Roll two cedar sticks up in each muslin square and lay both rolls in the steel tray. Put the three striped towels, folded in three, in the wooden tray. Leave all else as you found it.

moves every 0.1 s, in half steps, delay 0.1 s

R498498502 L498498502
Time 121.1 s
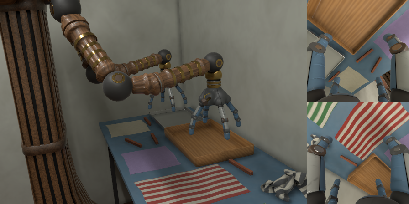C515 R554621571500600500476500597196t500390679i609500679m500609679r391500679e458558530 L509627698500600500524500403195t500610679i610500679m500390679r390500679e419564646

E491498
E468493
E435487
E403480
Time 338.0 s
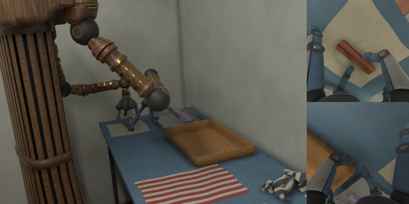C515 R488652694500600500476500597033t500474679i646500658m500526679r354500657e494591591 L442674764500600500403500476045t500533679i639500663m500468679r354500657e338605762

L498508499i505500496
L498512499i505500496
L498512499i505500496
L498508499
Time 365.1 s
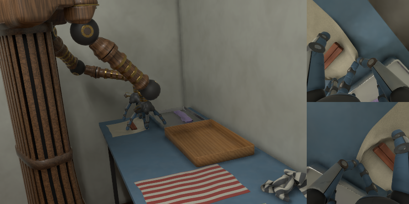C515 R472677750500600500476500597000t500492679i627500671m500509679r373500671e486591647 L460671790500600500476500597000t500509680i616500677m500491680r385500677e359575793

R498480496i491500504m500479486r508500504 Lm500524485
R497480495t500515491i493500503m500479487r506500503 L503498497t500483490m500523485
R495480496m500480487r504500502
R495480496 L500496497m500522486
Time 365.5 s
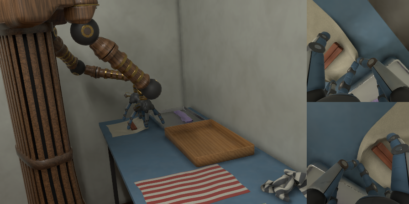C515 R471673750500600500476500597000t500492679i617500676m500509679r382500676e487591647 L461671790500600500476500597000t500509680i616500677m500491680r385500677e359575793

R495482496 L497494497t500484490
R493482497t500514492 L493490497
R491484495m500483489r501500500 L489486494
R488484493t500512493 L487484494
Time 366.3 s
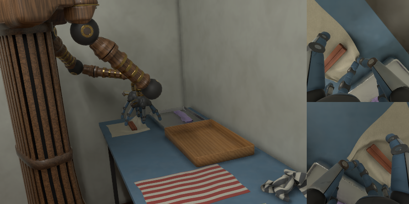C515 R467667749500600500476500597000t500494679i616500677m500507678r385500677e487591646 L456667789500600500476500597000t500509680i616500677m500491680r385500677e354574794

R487490494t500508495i494500503m500488493r505500502 L487490494
R488492496t500501498i495500502m500497498 L489492494
R491494495i505500498r495500498 L491494495
Ri512500494r488500494
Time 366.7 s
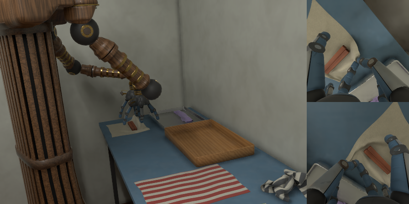C515 R464665748500600500476500597000t500492679i612500679m500508679r388500678e487591646 L454665789500600500476500597000t500509680i616500677m500491680r385500677e351574794

Ri514500493m500497498r486500493 L500496497
Ri511500494r489500494
Rt500502499i507500496r492500496
Ri505500497
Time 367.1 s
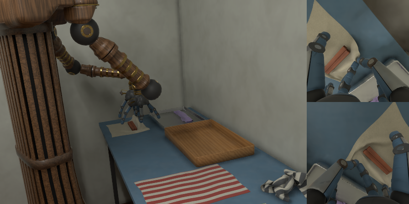C515 R464665748500600500476500597000t500492678i627500671m500508678r373500671e487591646 L454665789500600500476500597000t500509680i616500677m500491680r385500677e351574794

R500500497t500501499m500498498r497500498 Lt500480488i501500500m500526482r499500499
R501502498t500494500i507500496m500506500r494500496 L501500498t500477485m500532477
R504502498t500487500i511500492m500517501r488500491 L504504498t500476485
R507504498t500482501i513500490m500521501r487500490 L507506501i499500500
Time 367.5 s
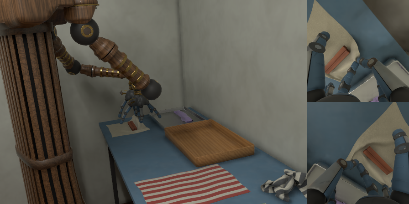C515 R464665748500600500476500597009t500485678i636500666m500514678r364500665e486591646 L454665789500600500476500597000t500509680i617500677m500491680r384500676e352574794

R510506498t500484500i510500492r490500492 L509506502r500500501
R508508499 L508508499t500476484
R510508500t500497500 L508508499
R508508499 L509508502r501500500
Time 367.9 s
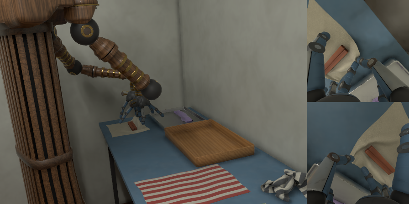C515 R467668748500600500476500597040t500470678i646500657m500529679r355500658e486591646 L456668789500600500476500597000t500509680i616500677m500491680r384500677e354574794

R510506498 L510506500
R510506498t500501500m500499500 L508506499
R510506498 L507508501
R508508499 L507508501
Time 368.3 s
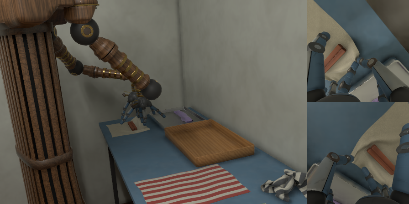C515 R468669749500600500476500597039t500471679i646500658m500529679r355500658e487591646 L458669790500600500476500597000t500509680i616500677m500491680r385500677e357575793

R510508500 L508506499
R508506499 L510506500
R508506499 L509508502
R507506498 L506506499
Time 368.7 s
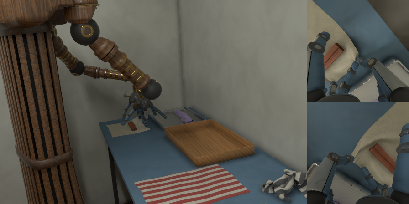C515 R471671749500600500476500597038t500471679i646500658m500529679r355500658e487591646 L460672791500600500476500597000t500509680i616500677m500491680r384500677e359575792

R504502498e506492505 L504502498
hold
hold
hold
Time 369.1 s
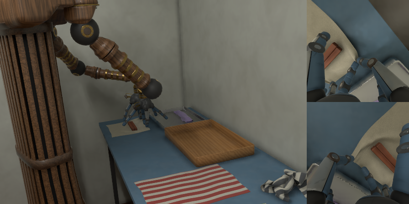C515 R471672749500600500476500597038t500471679i646500658m500529679r355500658e487590646 L461672791500600500476500597000t500509680i616500677m500491680r384500677e360576792

hold
R500502497
R500506497
R500508497
R500510497
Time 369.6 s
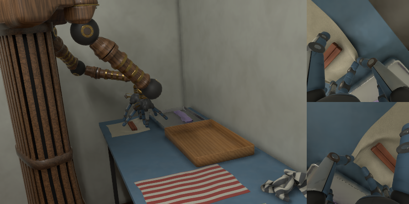C515 R471673749500600500476500597038t500471679i646500658m500529679r355500658e487591646 L461672791500600500476500597000t500509680i616500677m500491680r384500677e360576792

R500512497
R500512497
R500510497
R500510497
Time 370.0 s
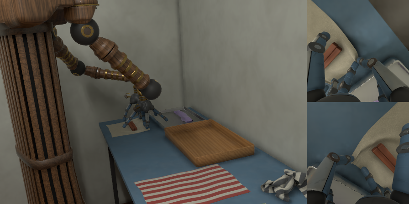C515 R472676749500600500476500597038t500471679i646500658m500529679r355500658e486591647 L461672791500600500476500597000t500509680i616500677m500491680r384500677e360576792

R500508497
R500506497
hold
hold
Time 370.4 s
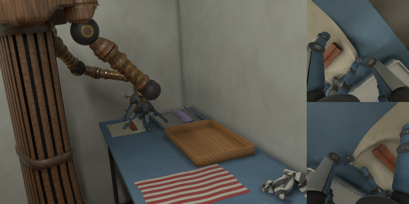C515 R471678749500600500476500597038t500471678i646500658m500529678r355500658e485592647 L461672791500600500476500597000t500509680i616500677m500491680r384500677e360575792

hold
Rt500500501
Rt500504500m500496500
hold
R498500499t500505500m500496500
Rm500496500
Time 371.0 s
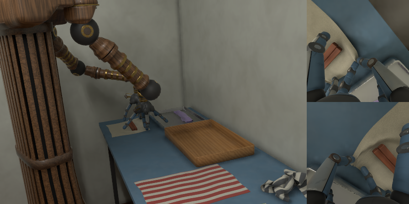C515 R471678749500600500476500597030t500476678i646500658m500525679r355500658e485592647 L461672791500600500476500597000t500509680i616500677m500491680r384500677e360576792

R500500497t500506497i498500501m500490495r502500502
Rt500513493i495500505m500479489r507500506
Rt500515492i492500506m500478487r508500506
R500498500t500509495i492500506m500487493r508500506
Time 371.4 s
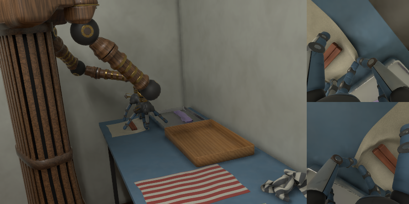C515 R471678749500600500476500597000t500490672i639500663m500506669r362500664e485592647 L461672791500600500476500597000t500509680i616500677m500491680r384500677e360576792

Rt500489507i505500496m500515510r494500495
Rm500516510
R498498499
Rt500497501
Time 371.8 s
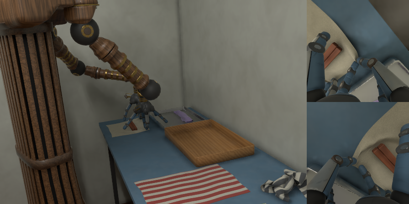C515 R471678750500600500476500597020t500480678i646500658m500520678r355500658e485591647 L461672791500600500476500597000t500509680i616500677m500491680r384500677e360576792

R498500499t500497501
hold
R500500497t500497501m500502501
R500498497
Rt500497501 Le503514490
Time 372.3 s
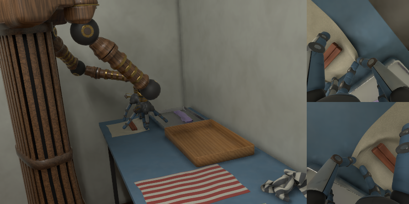C515 R471678750500600500476500597022t500479678i646500657m500521678r355500658e485591648 L461672791500600500476500597000t500509680i616500677m500491680r384500677e360576792

Rt500498501 Le500534474
Le498544465
Le499544463
Le502540463
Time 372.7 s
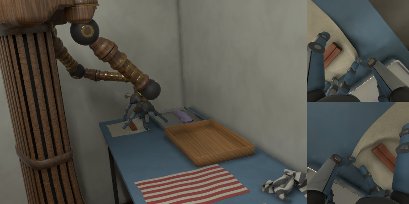C515 R471677750500600500476500597025t500477679i646500657m500522679r355500658e485591648 L461672791500600500476500597000t500509680i616500677m500491680r384500677e358584785

Rt500499501 Le504538463
Le506538461
Rt500500501 Le508536461
Le510534459
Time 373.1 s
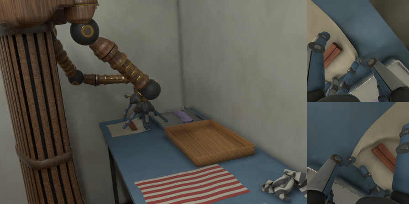C515 R471677750500600500476500597025t500478679i646500657m500522679r355500658e485591648 L461672791500600499476501597000t500509680i616500677m500491680r384500677e358593777

Le511526468
hold
Rt500499500
hold
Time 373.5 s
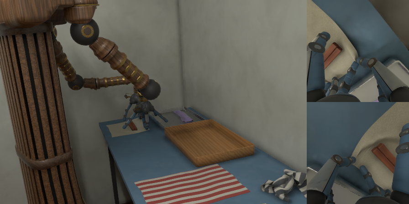C515 R471677750500600500476500597025t500478679i646500657m500522679r355500658e485591648 L461672791500600500476500597000t500509680i616500677m500491680r384500677e358597772

hold
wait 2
R499500494t500499500m500501500 L500498497496500499500
R501500493t500492500m500506500 L498498499491500498500
R501500493t500485500m500512500 L498498499490500497500
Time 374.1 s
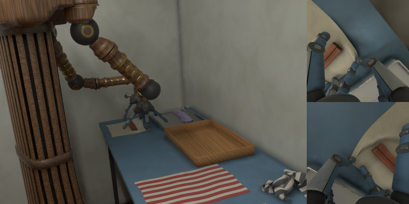C515 R471677750500600500476500597025t500478679i646500657m500522679r355500658e485592647 L461672791500600497476503597000t500509680i616500677m500491680r384500677e358596772

R501500493t500485500m500512500 L500498500490500497500
R502500491t500489500m500507500 L498500499490500497500
R502500491t500493500m500504500 L498500499490500497500
R501498493t500496500m500501500 L498498499490500497500
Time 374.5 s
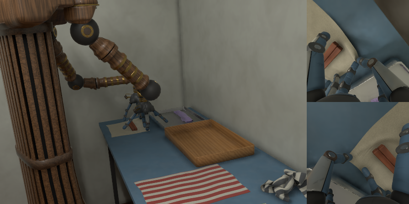C515 R472678749500600500476500597051t500462678i646500657m500533678r355500658e485592646 L461673791503599489476511597000t500509680i616500677m500491680r384500677e358596772

R501498493t500506498i498500502m500492497r502500502 L498498499490500497500
R502500491t500515496i495500504m500482493r507500506 L498500499490500497500
Rt500520492i492500507m500474487 L498500499491500498500
R501498496t500497503i502500498m500508504r497500497 L500498497
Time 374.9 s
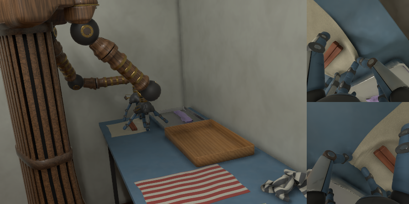C515 R472678747500600500476500597023t500475674i641500662m500517671r360500663e486593645 L461673791505598481477520595000t500509680i616500677m500491680r384500677e358596773

Rt500492505r494500495 L500498497498500499500
Rm500518508
Ri504500496
Rm500504501
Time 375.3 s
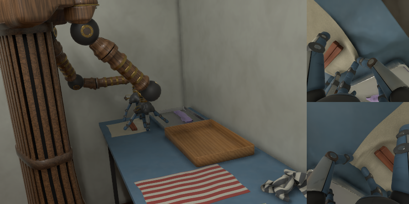C515 R472678747500600500476500597044t500467678i643500661m500531678r354500657e486593644 L461673791505598480477521595000t500509680i616500677m500491680r384500677e358596773

Ri504500496m500504501
Ri503500497
Rm500504501
Rt500503500m500499501 Lm500533476
R498498499t500503499m500497499 L500498497497500500500t500475483m500534474
R498494499t500509496i501500499m500486494r503500503 Lm500535474
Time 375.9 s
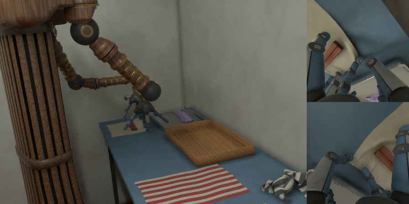C515 R472677747500600500476500597044t500469678i642500661m500532679r354500657e486593644 L461673791505598479477522595000t500509680i616500677m500491680r384500677e358596773

R499492502t500516492i497500502m500476488r507500506 L498498499494500498500
R499492502t500499501i505500496m500501501r500500499 L498498499491500498500
R497494503t500500501i504500496m500499501r501500500 L498498499491500498500
R498496506t500491505i508500493m500513507r496500496 L500498497491500498500
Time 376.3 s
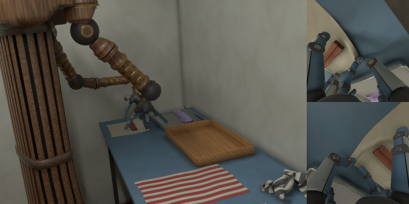C515 R472676748500600500476500597027t500475676i640500663m500522675r357500660e486592646 L461673791506596473477527593000t500509680i616500677m500491680r384500677e358596773

R499498507i505500496 L500498497491500498500
R498498506r497500498 L500498497493500497500
R495498506i505500496 L500498497493500497500
R496500505 L498498499491500498500
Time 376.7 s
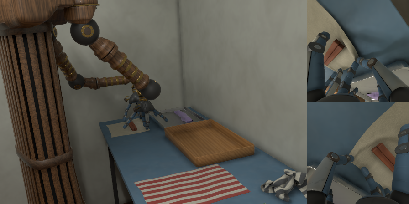C515 R471676750500600500476500597039t500470679i645500659m500529678r353500657e485591648 L461673790508594467478534591000t500509680i616500677m500491680r384500677e359596773

R499504502 L498498499491500498500
R500506500 L500498497491500498500
R498506499i502500498 L500498497
R500504497 L500496497496500499500
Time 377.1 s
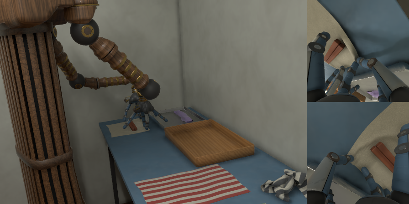C515 R471678751500600500476500597039t500470679i644500659m500529678r354500657e485591649 L461673790509592462478540589000t500509680i616500677m500491680r384500677e360595774

hold
hold
hold
R498502499t500502501i502500498m500498501 L500500497
R499502502t500504500m500496500
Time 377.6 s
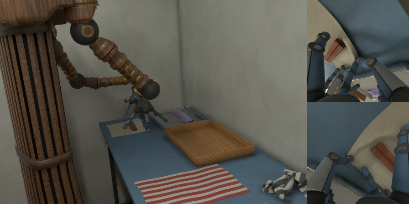C515 R471678751500600500476500597038t500471679i644500660m500529679r354500657e485591649 L461673790510591460478541589000t500509680i616500677m500491680r384500677e360595774

R499502502t500504500m500496500
R499502502t500505500m500495500
L499498494
R497502500t500504500m500496500
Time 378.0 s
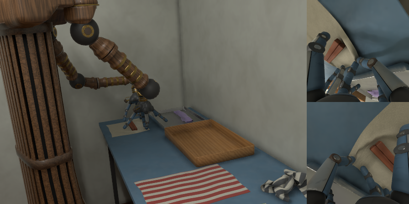C515 R471678752500600500476500597026t500477678i643500660m500523678r354500657e484591650 L461673790510591460478541589000t500509680i616500677m500491680r384500677e360595774

R497502500t500504500m500496500
R499502502t500504500m500496500
R499502502t500504501m500496501 L500500497
R497502500t500504501m500496501 L501500496
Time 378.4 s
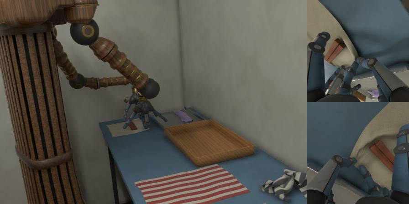C515 R471678753500600500476500597015t500483678i643500660m500518678r354500657e484591651 L461673790510591460478541589000t500509680i616500677m500491680r384500677e360595774

R497502500t500504500m500496500
R497502500t500505500m500495500
R497502500t500504500m500495500 L498498496
R497502500t500504500m500496500
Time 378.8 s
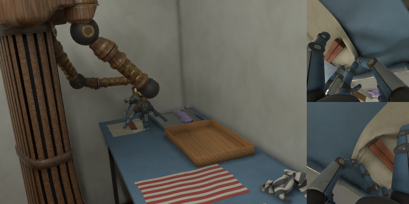C515 R470678754500600500476500597003t500489679i643500660m500512679r354500657e484590652 L461673790510591460478541589000t500509680i616500677m500491680r384500677e360595773

R497502500t500504500m500495500
Rt500504500m500496500 L500498497
Rt500499500m500494502
Rt500502499m500494501
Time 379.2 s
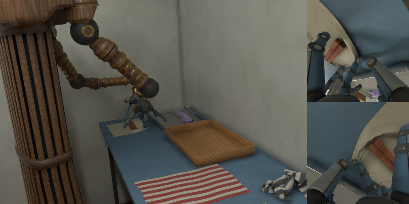C515 R470677755500600500476500597000t500490680i643500660m500508680r354500657e484590652 L461673789510591460478541589000t500509680i616500677m500491680r384500677e360595773

Rt500512494i501500499m500486491r503500502
Rt500520488i498500502m500476480r506500505
Rt500525484i494500505m500469473r508500506
Ri492500506r508500506
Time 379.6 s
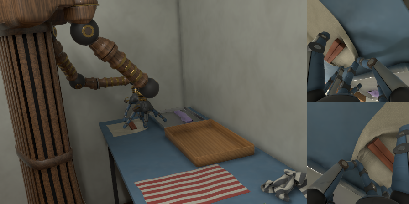C515 R470677755500600500476500597000t500494678i639500664m500506679r361500663e484590652 L461673789510591460478541589000t500509680i616500677m500491680r384500677e360595773

Ri491500506r508500506
R499502494i493500505r508500505
R498500496i492500505r508500505
R498496496i492500505r508500505 L500496497
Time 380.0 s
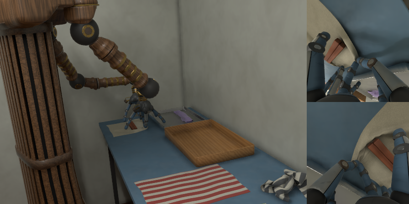C515 R470677755500600500476500597000t500494678i630500670m501507679r370500669e484590652 L461673789510591460478541589000t500509680i616500677m500491680r384500677e360595773

R498492496r508500505
R498490496i495500503r508500505 L497494497
R498488496i496500502r509500504
R498488496r508500504 L497496497
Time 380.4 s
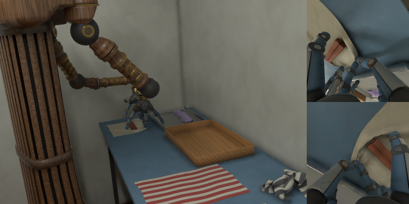C515 R470676754500600500476500597000t500494678i623500674m501507679r380500675e484590652 L461673790510591460478541589000t500509680i616500677m500491680r384500677e360595773

R498488496i497500501 L497496497
R498488496i497500501 L498494499
R498490496i497500501 L498494499
R500490497i496500501
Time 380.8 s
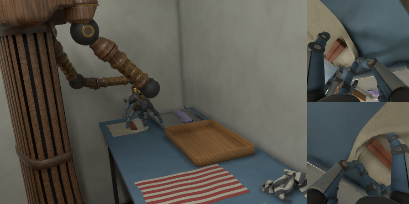C515 R469673754500600500476500597000t500494678i618500676m501507679r384500677e485590651 L461672790510591460478541589000t500509680i616500677m500491680r384500677e359595774

R500492497i497500501
hold
L498496496
R501498496
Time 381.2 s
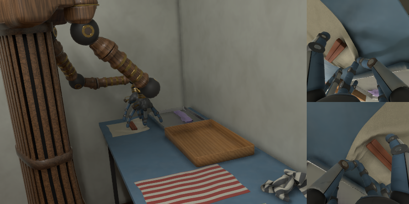C515 R470673754500600500476500597000t500494678i615500677m501507679r385500677e485590651 L460672790510591460478541589000t500509680i616500677m500491680r384500677e359595773

Rt500515490i496500502m499476483r504500502
R500498497t500510494i491500503m499484489r509500503
Rt500504497i491500503m500491494r509500503
Rt500500499i498500501m500497497r502500500
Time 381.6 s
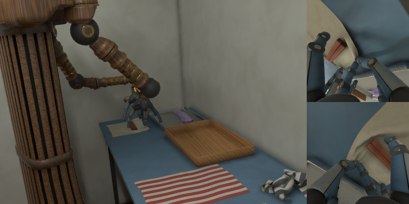C515 R470673754500600500476500597000t500494678i608500680m500508679r391500679e485590651 L460672790510591460478541589000t500509680i616500677m500491680r384500677e359595773

R498498496i507500498r495500498
R499496494t500496499i516500493m500502498r487500494 L497494497
R501494493t500489500i524500487m500509500r479500489e507492501 L493488497
R502492491t500485501i524500486m500513501r472500483 L490482497
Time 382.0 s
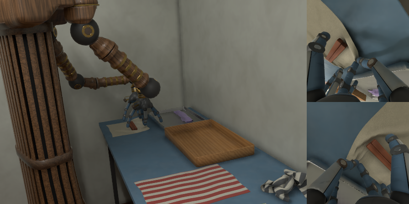C515 R470672753500600500476500597003t500488678i623500673m500511678r378500674e486589651 L460671790510591460478541589000t500509680i616500677m500491680r384500677e358595773

R505490491t500490501r481500488 L488480496
R503490490i512500491r488500491 L485480493502500501500
R503490490i509500493m500502500r493500494 L482482493504500501500
R503490490t500501500 L481484492504500501500
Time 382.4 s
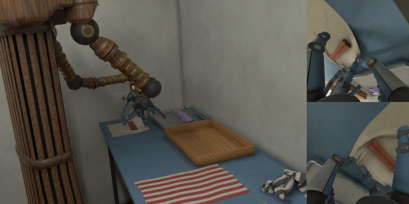C515 R470670752500600500476500597024t500478679i643500660m500521679r357500660e487589649 L457667789510592462478539589000t500509680i616500677m500491680r384500677e354597772

R503490490m500499500 L479486491503500503500
R503490490 L478490492504500501500
R506490489 L476492491506500502500
R504490488 L476494488506502502500
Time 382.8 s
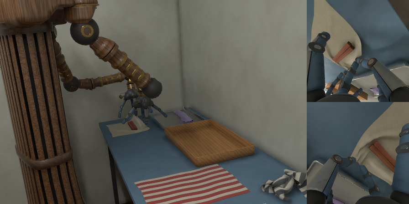C515 R471668750500600500476500597022t500479679i646500658m500521679r355500658e488590647 L452665788509593466477536591000t500509680i616500677m500491680r384500677e349599770

R504490488t500501500 L476496491506502502500
R503492490 L476498491506500502500
R505492491 L478498490506500502500
R506492489 L476500491507500503500e484504497
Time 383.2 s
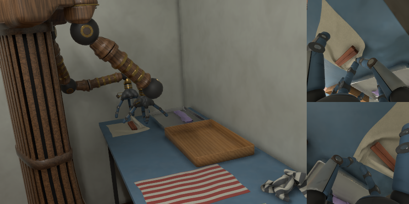C515 R472667748500600500476500597021t500480679i646500658m500521679r355500658e489590645 L446664786508595470477531592000t500509680i616500677m500491680r384500677e344602767

R504492488 L476502491507500503500
R504492488 L478504492506500502500
R504492488 L479506491506500502500
R504492488 L479510491507500503500
